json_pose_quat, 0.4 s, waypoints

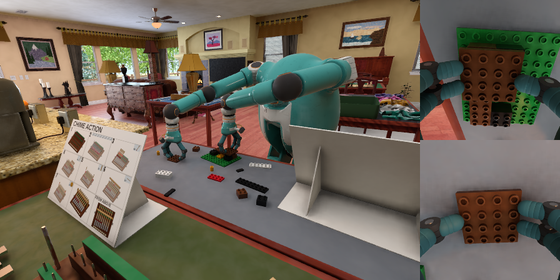R 597 -195 8, 1 0 -100, 42 -91 0, 53, tips 0 -35 133, 12 35 135, -12 35 135. L 375 -43 46, -2 -1 -100, 97 22 -2, 50, tips 0 33 132, 12 -34 135, -12 -34 135. Base. Camera 938 722 436, -48 -81 -33, -85 52 -4
{"right": {"position": [0.597, -0.195, 0.008], "rotation": [0.000, -0.976, -0.218, -0.003], "gripper": 0.053, "thumb": [0.000, -0.035, 0.133], "index": [0.012, 0.035, 0.135], "middle": [-0.012, 0.035, 0.135]}, "left": {"position": [0.375, -0.043, 0.046], "rotation": [0.003, -0.623, -0.782, 0.009], "gripper": 0.050, "thumb": [0.000, 0.033, 0.132], "index": [0.012, -0.034, 0.135], "middle": [-0.012, -0.034, 0.135]}, "base": [0.000, 0.000, 0.000]}

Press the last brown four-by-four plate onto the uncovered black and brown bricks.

{"right": {"rotation": [0.001, -0.976, -0.218, -0.002], "gripper": 0.038, "thumb": [0.000, -0.031, 0.132], "index": [0.012, 0.032, 0.134], "middle": [-0.012, 0.032, 0.134]}, "left": {"position": [0.377, -0.044, 0.047], "rotation": [0.004, -0.629, -0.778, 0.007], "gripper": 0.035, "thumb": [0.000, 0.030, 0.131], "index": [0.012, -0.031, 0.134], "middle": [-0.012, -0.032, 0.135]}}
